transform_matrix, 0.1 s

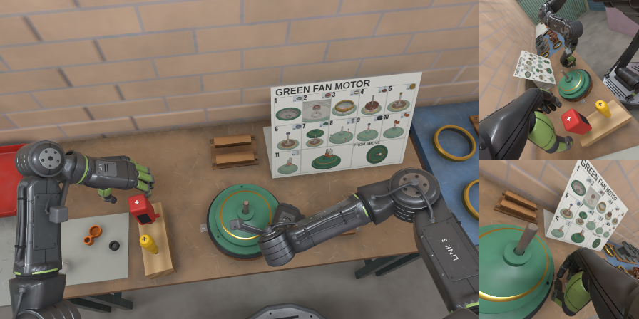R 404 31 860, 1 -1 -100, 86 -51 1, 0, tips 17 34 107, 19 53 108, 7 45 66, -10 41 59, -22 41 54. L 468 384 1040, -1 1 -100, -11 99 1, 62, tips 15 -8 125, 21 -85 126, 4 -85 125, -12 -86 122, -27 -88 110. Base. Camera 139 171 1799, 45 -6 -89, -13 -99 0
right matrix: 0.512 0.859 0.005 0.404 0.859 -0.512 -0.012 0.031 -0.007 0.010 -1.000 0.860; gripper: 0.000; thumb: 0.017 0.034 0.107; index: 0.019 0.053 0.108; middle: 0.007 0.045 0.066; ring: -0.010 0.041 0.059; little: -0.022 0.041 0.054
left matrix: -0.993 -0.115 -0.007 0.468 -0.115 0.993 0.007 0.384 0.006 0.008 -1.000 1.040; gripper: 0.062; thumb: 0.015 -0.008 0.125; index: 0.021 -0.085 0.126; middle: 0.004 -0.085 0.125; ring: -0.012 -0.086 0.122; little: -0.027 -0.088 0.110
base: 0.000 0.000 0.000

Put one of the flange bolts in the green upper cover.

right matrix: 0.510 0.860 0.005 0.404 0.860 -0.510 -0.011 0.030 -0.007 0.010 -1.000 0.856; thumb: 0.018 0.037 0.105; index: 0.020 0.049 0.106; middle: 0.006 0.044 0.067; little: -0.021 0.040 0.054
left matrix: -0.993 -0.114 -0.007 0.468 -0.115 0.993 0.007 0.384 0.006 0.008 -1.000 1.040
